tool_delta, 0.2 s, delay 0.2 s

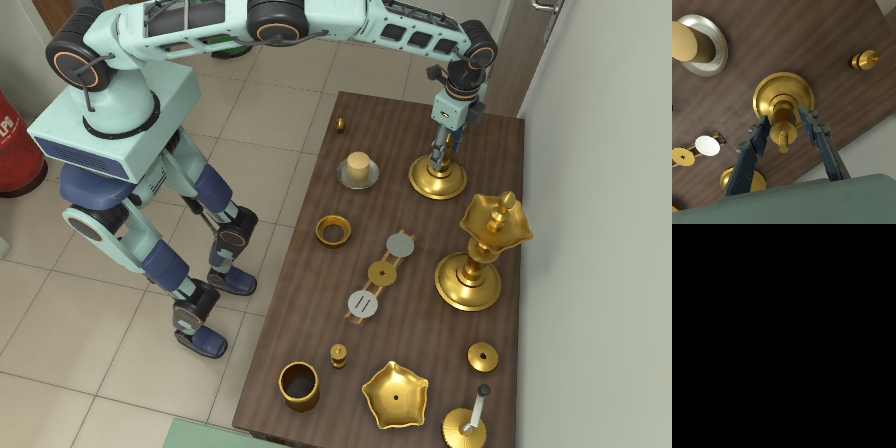R 236 839 726, 0 100 0, 67 0 74, 52. Base. Camera 932, -1 84 54, 100 1 0

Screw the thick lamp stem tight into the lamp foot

R500502500500500460477 B500500500
